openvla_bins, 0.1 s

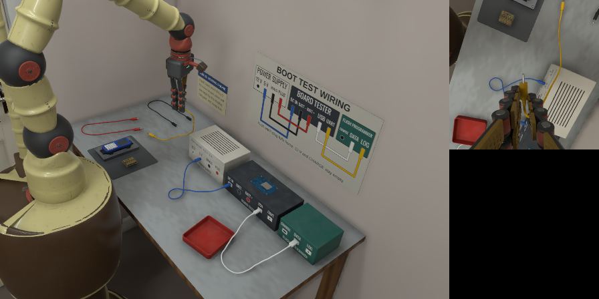R -152 -154 1465, -7 79 61, 44 -52 73, 10. Base. Camera 1065, 8 -80 -59

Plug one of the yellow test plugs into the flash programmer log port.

137 140 113 127 142 139 0 128 128 128
